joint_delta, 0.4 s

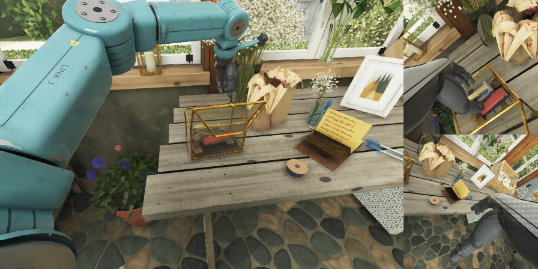R joints 142 36 -80 108 -85 100 -108, 461 -129 1179, 0 0 -100, 100 0 0, 96, tips 15 -12 123, 21 106 124, 4 106 125. L joints 131 32 -121 61 95 -78 76, 677 319 1014, -7 -21 -97, -65 -73 21, 44, tips 15 -17 124, 21 -76 125, 4 -76 125. Torso joints 201. Camera 183 52 1266, 62 47 -62, 60 -80 0

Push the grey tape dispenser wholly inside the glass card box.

L595541476562509427477499t500500500i501501500m500500500
